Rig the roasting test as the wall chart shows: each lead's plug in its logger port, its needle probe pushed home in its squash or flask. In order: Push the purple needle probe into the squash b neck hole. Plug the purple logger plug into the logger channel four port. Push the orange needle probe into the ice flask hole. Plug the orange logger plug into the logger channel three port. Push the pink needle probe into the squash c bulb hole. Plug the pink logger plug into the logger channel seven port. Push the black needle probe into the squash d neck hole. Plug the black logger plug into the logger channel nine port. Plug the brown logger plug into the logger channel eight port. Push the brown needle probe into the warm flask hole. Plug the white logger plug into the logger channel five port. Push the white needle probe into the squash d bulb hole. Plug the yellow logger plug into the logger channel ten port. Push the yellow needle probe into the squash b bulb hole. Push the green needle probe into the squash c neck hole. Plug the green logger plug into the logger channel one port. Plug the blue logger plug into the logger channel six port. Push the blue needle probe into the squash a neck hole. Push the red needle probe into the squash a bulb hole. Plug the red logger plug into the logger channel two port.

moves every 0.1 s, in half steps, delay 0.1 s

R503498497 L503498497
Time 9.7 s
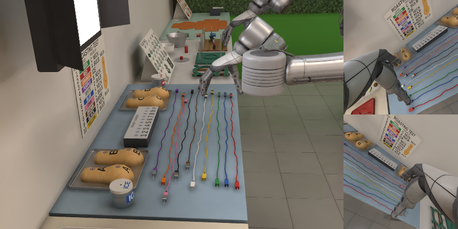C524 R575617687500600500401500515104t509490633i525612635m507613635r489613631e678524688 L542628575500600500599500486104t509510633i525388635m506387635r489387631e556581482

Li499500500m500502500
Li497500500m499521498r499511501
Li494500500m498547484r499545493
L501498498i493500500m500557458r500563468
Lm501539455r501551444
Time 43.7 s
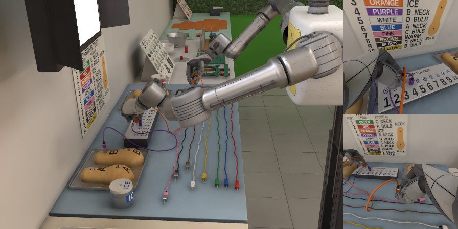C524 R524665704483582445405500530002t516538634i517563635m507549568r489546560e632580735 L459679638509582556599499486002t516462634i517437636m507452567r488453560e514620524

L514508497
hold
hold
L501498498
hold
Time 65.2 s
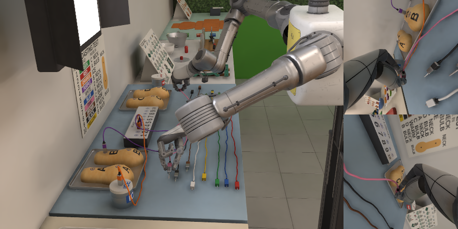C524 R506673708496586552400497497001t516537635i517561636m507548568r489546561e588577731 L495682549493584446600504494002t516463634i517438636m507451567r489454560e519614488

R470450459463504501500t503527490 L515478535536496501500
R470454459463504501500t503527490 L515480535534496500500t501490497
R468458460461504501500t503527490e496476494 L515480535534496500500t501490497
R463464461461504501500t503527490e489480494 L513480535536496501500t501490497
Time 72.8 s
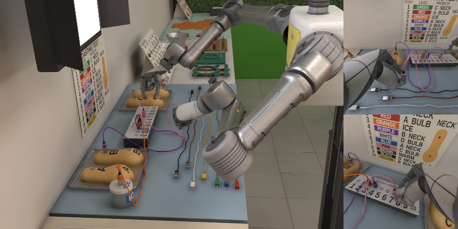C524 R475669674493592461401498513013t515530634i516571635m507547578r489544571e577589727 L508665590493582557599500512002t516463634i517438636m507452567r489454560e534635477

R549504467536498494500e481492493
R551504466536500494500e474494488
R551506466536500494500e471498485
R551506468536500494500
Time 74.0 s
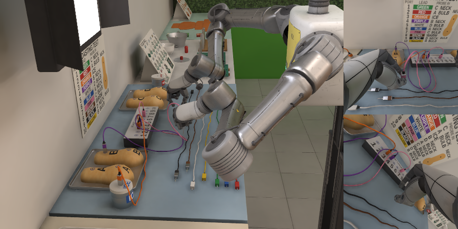C524 R505674658504593538401499513013t515530634i516571635m507547580r489544571e558594714 L508665590492582557599500512003t516464634i518438635m507452567r489454560e534635477

R548510469536500494500
R545510472534500494500
R536508477527500495500e456524441
R525506484518500496500e466506455
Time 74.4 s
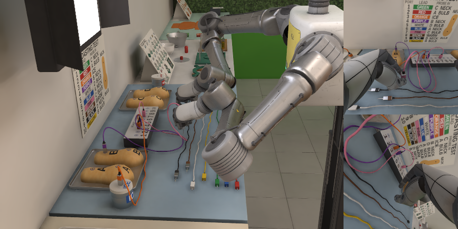C524 R515675653507580560401499513013t515530634i516571635m507547580r489544571e546601702 L508665590492582557599500512003t516464634i518438635m507452567r489454560e534635477

R514504492510500497500
hold
hold
hold
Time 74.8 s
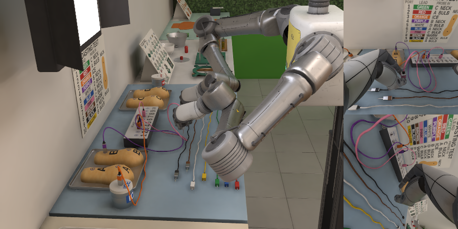C524 R518676652508575566401499512013t515530634i516571635m507547580r489544571e542602696 L508665590493582557599500512003t516464634i518438635m507452567r489454560e534635477

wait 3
R502498501
hold
Lt503489497i501509497
hold
hold
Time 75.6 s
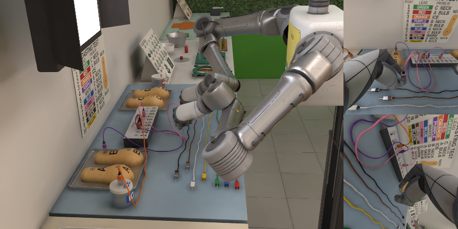C524 R518676652508575566401500513013t515530634i516571635m507547580r489544571e542602696 L508665590493582557599500512003t516464634i518438635m507452567r489454560e534635477

B500496500
B500488500
B500479500
B500470500
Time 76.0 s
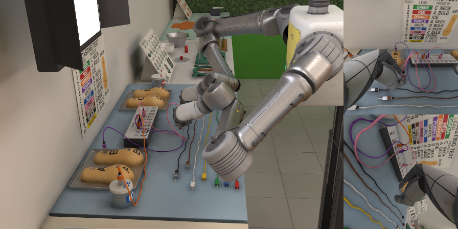C524 R518676653508574566401500513013t515530634i516571635m507547580r489544571e542602698 L508665591493581558599500512002t516463634i517438635m507452567r489454560e535635479

B499462500
R502500505500500500500 B499455500
B499449500
B499443501
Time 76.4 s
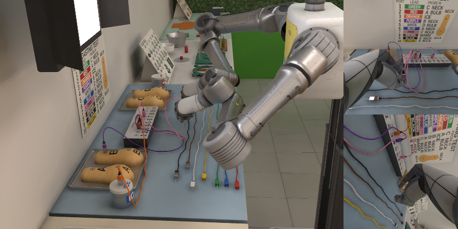C524 R521676672508574566401500513013t515530634i516571635m507547580r489544571e545602719 L510665610493582557599500512002t516463634i517438635m507452567r489454560e537635500

B499437501
B499433500
B499430500
B499428500
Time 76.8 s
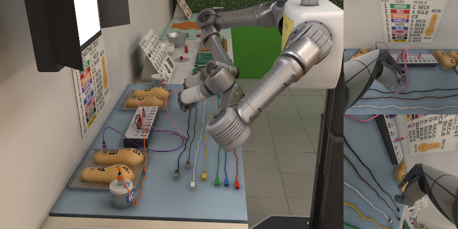C524 R524676694508574566401500512013t515530634i516571635m507547580r489544571e548602739 L514665632492581558599500512002t516463634i517438635m507452567r489454560e540635519

B499427500
B499428500
B499430501
B499432501
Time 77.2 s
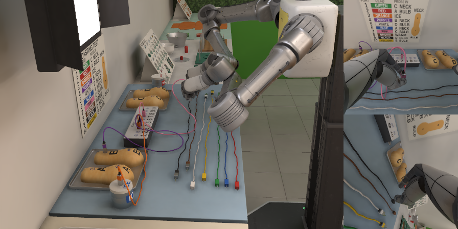C524 R528676728508574566401500512013t515530634i516571635m507547580r489544571e553602776 L518665667492582557599500513002t516463634i517438635m507452567r489454560e546635557

B499435500
B499439500
B499445500
B499451500
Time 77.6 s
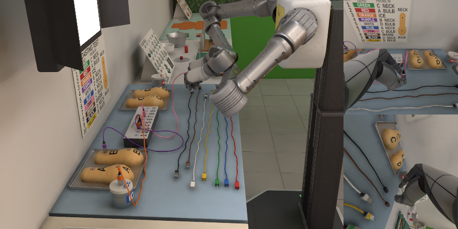C524 R532676755508575566401500512013t515530634i516571635m507547580r489544571e556602801 L522665693492582557599500513002t516463634i517438635m507452567r489454560e549635582

B499459500
B499467500
B500475500
B500483500
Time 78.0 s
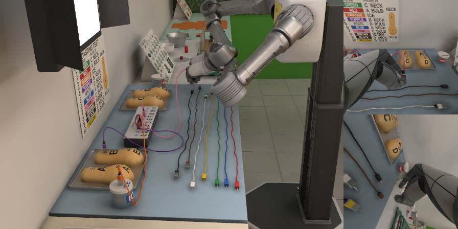C524 R534676771508575566401500512013t515530634i516571635m507547580r489544571e558602816 L524665709492582557599500513002t516463634i517438635m507452567r489454560e551635597

hold
hold
hold
hold
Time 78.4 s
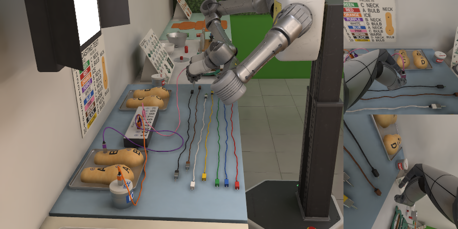C524 R535676774508575566401500512013t515530634i516571635m507547580r489544571e558602818 L525665712492582557599500513002t516463634i517438635m507452567r489454560e552635599

hold
hold
hold
hold
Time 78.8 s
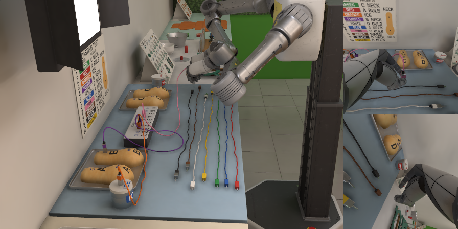C524 R535676774508574566401500512013t515530634i516571635m507547580r489544571e558602818 L525665712492582557599500513002t516463634i517438635m507452567r489454560e552635599

L489492502500498500500
L472484507500496500500
L445474516500492500500
L423466523500488500500t503490498e461470535
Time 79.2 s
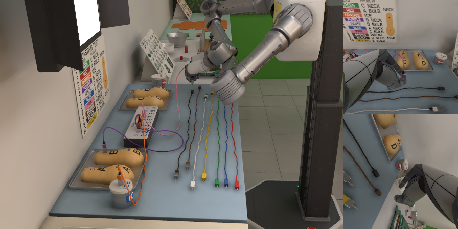C524 R535676774508574566401500512013t515530634i516571635m507547580r489544571e558602818 L520663713491582557599500515002t516463634i517438635m507452567r489454560e549633601

L409464526500486500500t503489497i502511496e457464542
L405464526499486502500t503487496i502513495e459468547
L403472526499484502500t503484495i502516494e463474548
L401480525500484500500t504482494i503518493e468478552
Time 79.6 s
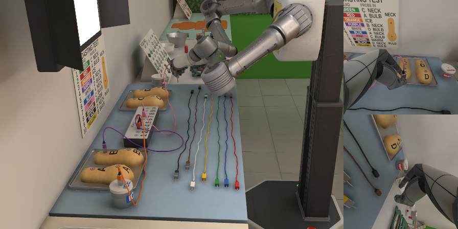C524 R534676774508574566401500512013t515530634i516571635m507547580r489544571e558602818 L503657718487582556597500523002t516463634i518438635m507452567r489454560e542628608

L399490524500484500500t504480493i504520492e472484553
L404504524499486502500t504478492i504522491e478492554
L423528518499488502500e488508549
L448548513499490502500i501522490e499520538
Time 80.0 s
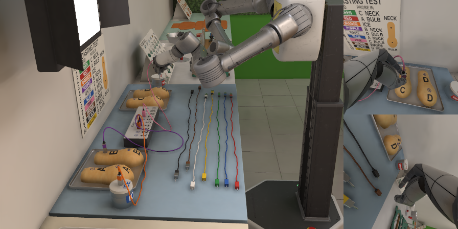C524 R535676774508574566401500512013t515530634i516571635m507547580r489544571e558602818 L479656724481582554594499534001t516462634i520438636m507452567r489454560e536624621

L474550505501494503500
L492538499501496503500
L501522498t505479492i497522489
L503508499t505485495i495516493
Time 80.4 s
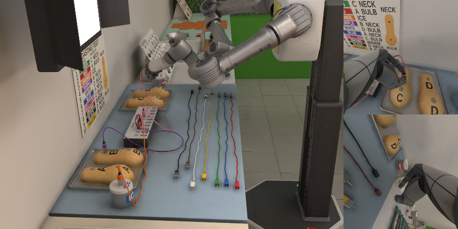C524 R535676774508574566401500512013t515530634i516571635m507547580r489544571e558602818 L474665725479582553593500537000t516462634i526440636m507452567r489454560e537628624

L503500499t505491497i496510496
Lt505490497i500509497
Lt506489497i501508497
Lt505489497
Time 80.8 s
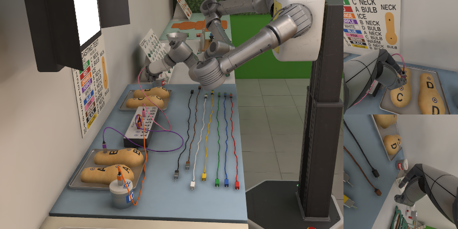C524 R535676774508574566401500512013t515530634i516571635m507547580r489544571e558602818 L474666725478582553593500538003t516464634i517438635m507452567r489454560e537629624

Lt505490497i501509497
Lt505490497i501510497
L503504499t505490498
L503512499499500502500t505491498
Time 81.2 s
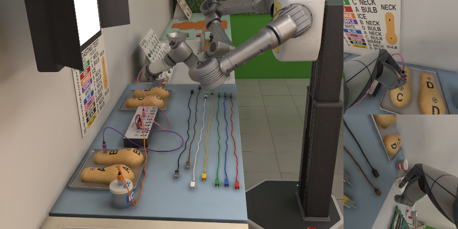C524 R535676774508574566401500512013t515530634i516571635m507547580r489544571e558602818 L474666725478582553593500538002t516463634i517437636m507452567r489454560e537629624

L503526497t505491498
L501536496497500503500t505491497
L503538497497500503500t505491497e505514508
L503528499t505491497
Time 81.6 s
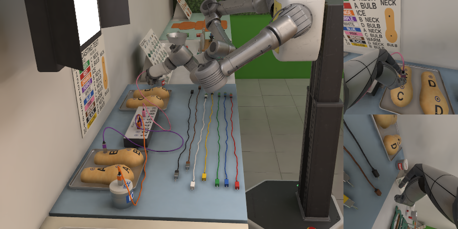C524 R535676774508574566401500512013t515530634i516571635m507547580r489544571e558602818 L474672725477582552593502538002t516463634i517437636m507452567r489454560e539632625

L503516499t505491497
L503506499t505491498
Lt505491498
Lt505491498
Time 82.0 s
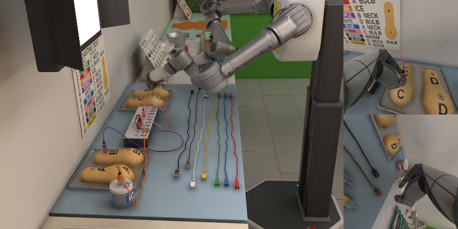C524 R535676774508574566401500512013t515530634i516571635m507547580r489544571e558602818 L474676725477583551593503538002t516463634i517437636m507452567r489454560e539633625

Lt505490497
Lt505490497
L503498499499500502500t505491497
L503498497499500504500t505491497
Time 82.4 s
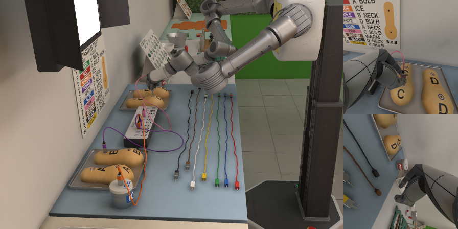C524 R535676774508574566401500512013t515530634i516571635m507547580r489544571e558602818 L474676725477583551593503538002t516462634i517437636m507452567r489454560e539633625

L505504498499500504500t505491497
L503510499t505491498
L503516499t505491498
L503516499t505491498
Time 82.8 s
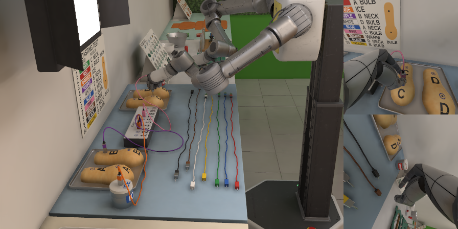C524 R535676774508574566401500512013t515530634i516571635m507547580r489544571e558602818 L474678725475583551592505538002t516463634i517437636m507452567r489454560e540635625

L503512499t505491497
Lt505490497i502512496
Lt505488496i502514495
Lt505485496i503516494
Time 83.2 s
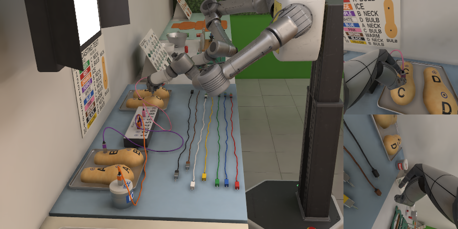C524 R535676774508574566401500512013t515530634i516571635m507547580r489544571e558602818 L474680725475582551592505538002t516462634i517437636m507452567r489454560e541636625

Lt505483495i503518493
Lt506473489i505528487m500500501
Lt506479492i504522491
L503502499t505482493i503520492
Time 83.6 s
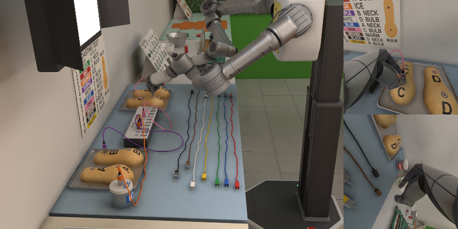C524 R535676774508574566401500512013t515530634i516571635m507547580r489544571e558602818 L474680725475583551592505538001t517462634i517438635m507452567r489454560e541636626

L503506499t505482493
L503510499t505482494
L503512499t505481494
L503514499t506477491i505524489
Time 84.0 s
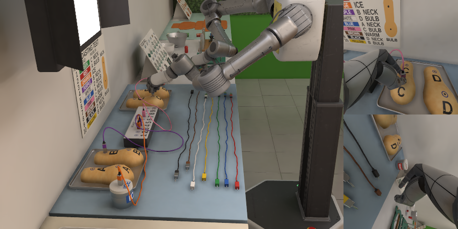C524 R535676774508574566401500512013t515530634i516571635m507547580r489544571e558602818 L474681725475582551593505538001t517462634i517438635m507452568r489454560e541637626

L503518499500500500500t506473489i506528487
L501520498t507469486i507532484e502506505
L501520498t507465483i508535480e500504504
L503514499t508462480i509539477e500502504
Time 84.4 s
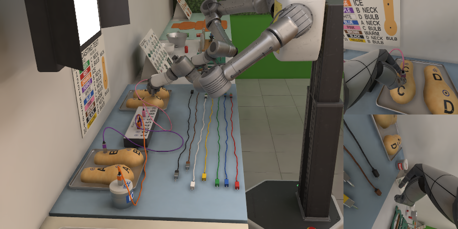C524 R535676774508574566401500512013t515530634i516571635m507547580r489544571e558602818 L474684725475582551593505538000t517462634i517438635m507452568r489454560e542638626

Lt508460478i509540475
L501508498t507461479
L501502498t507462479m500500499
L501500498
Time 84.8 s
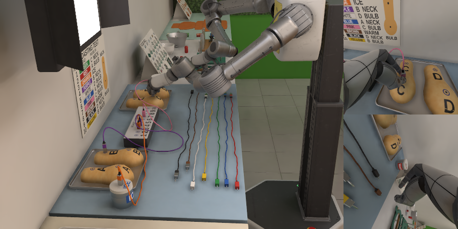C524 R535676774508574566401500512013t515530634i516571635m507547580r489544571e558602818 L474684725474582551593505538000t517460633i517437635m507452568r489454560e542638626

hold
hold
L501500498t505470486i506533483
L501498498t502489497i502512496
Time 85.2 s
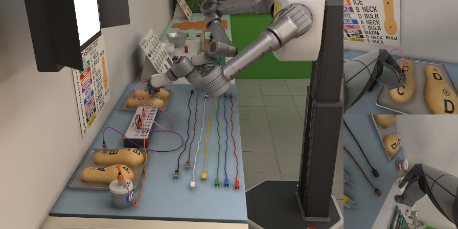C524 R535676774508574566401500512013t515530634i516571635m507547580r489544571e558602818 L474684725475582551592505538000t517461633i517438635m507452567r489454560e542638626

Lt500501500i500499500
L501496498
hold
L503492497t500500499i499500500
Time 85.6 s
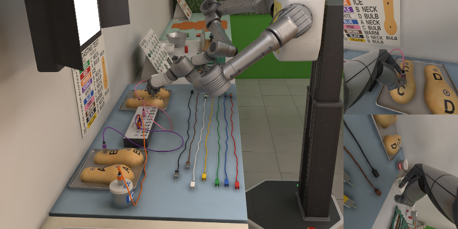C524 R535676774508574566401500512013t515530634i516571635m507547580r489544571e558602818 L474683725475582551593505538004t516464634i517436636m507452567r489454560e542637626

Re496494494 L505480493t500501499i499497499
R501500496e491488490 L507464486t499506500i499493500m500501503r500501503
Re488482487 L512444479t499507501m500501504r500502506
R500500496 L518430468t499504501i499497500m500501508r500503507
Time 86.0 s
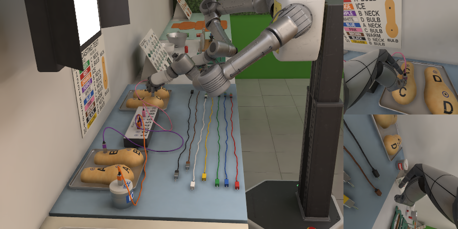C524 R534676774508574566401500512013t515530634i516571635m507547580r489544571e557600816 L475677722475582551592505538011t515469634i516430636m507453570r489455563e541635622

R500500496502500501500e489484485 L529432455492502499500m500499505r500501506e491458454
R500502496e485482482 L539442440484504498500i500501500m500500504r500500505e494454447
R498502495503500499500e484484479 L550460425478506496500m499500502e502454439
R498504493503500499500e486488480 L557476415474506495500m499500502r500500502e506452434
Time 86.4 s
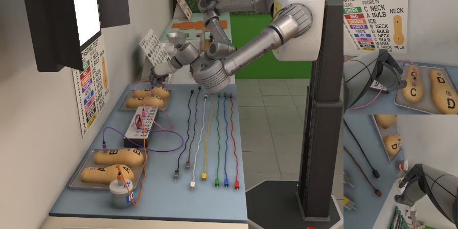C524 R534677773508574567401499512013t515530634i516571635m507547580r489544571e555597814 L481666712476586545593507536013t515470634i516429635m507453575r489456570e540628614

R496504492503500499500e485488477 L561482410470508495500m500500502e511456436
R496506492503500499500e484490475 L561482410468508494500m500500502e515458437
R495508492e484490475 L561484410469508493500m500500502e516452440
R495508492504502501500e485492473 L560484409469508493500m500500502e518450441
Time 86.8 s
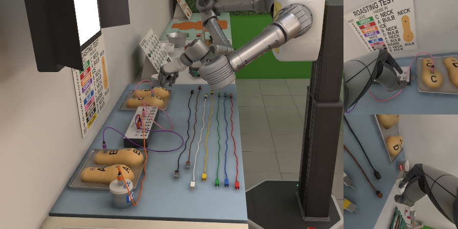C524 R533678772509572569401500512013t515530634i516571635m507547580r489544571e552595810 L493662693480594528595512529012t515470634i516429636m507453578r489456571e543620600

R495508492504502500500 L553486404469508493500m500500502e524450443
R496508492504500500500 L545488402467508492500m500500502e528452442
R495506492e491500479 L533492399466508494500e530446443
R494508493504500500500e488494476 L524496396466506494500
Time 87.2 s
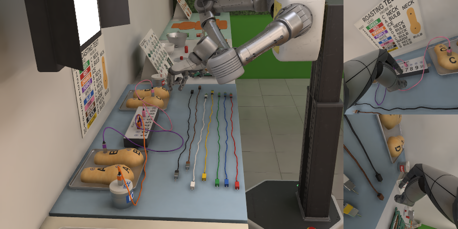C524 R531680770509570571401500513013t515530634i516571635m507547580r489544571e549594805 L503660672485599507597513521012t515470634i516429636m507453580r489456571e548609587

R494508493e486492469 L512498393469506493500
R496508492504500500500e487496472 L502500392469508493500
R495508492e490502475 L497500392470508495500
R495508492502502501500 L497500394470506495500
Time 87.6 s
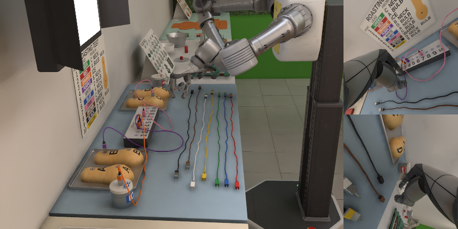C524 R530682768510568573401500513013t515530634i516571635m507547580r489544571e546593799 L505660648489598485598513512012t515470634i516429636m507453580r489456571e556598575

R494508493503502499500 L495500394470506495500
R496508494504500500500 L495502394470508495500
R496508494 L497502394470508495500
R496508494504500500500 L497504394470506495500e538466473
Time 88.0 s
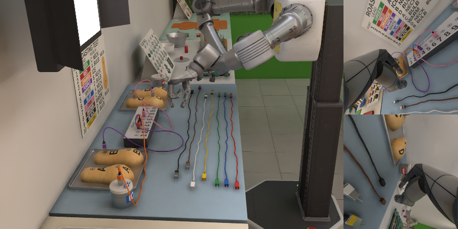C524 R528684767510566575401500514013t515530634i516571635m507547580r489544571e545595796 L503661624490593465599512504012t515470634i516429636m507453580r489456571e567590565

R494508493 L496504396470506495500
R494508493504500500500 L496502396470506495500
R494510493 L497504394470508495500
R496510492502500501500 L497508394471508498500
